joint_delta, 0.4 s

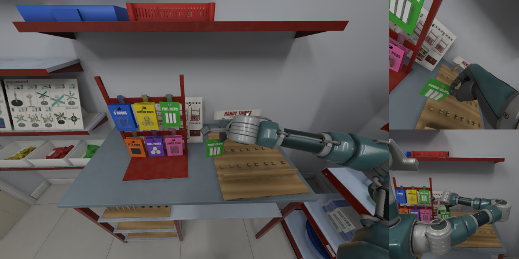R joints 94 65 -92 128 44 -76 78, 534 -200 239, 22 -3 -97, 96 -15 23, 0, tips 15 41 124, 16 53 126, 7 45 64, -10 41 58, -21 41 53. Torso joints 754. Base. Camera 138 -18 627, 77 -12 -62, -16 -99 0

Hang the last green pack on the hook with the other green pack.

R562356551469598382548500t501507498i501493498m500500500r500500500l501500500 B500500500
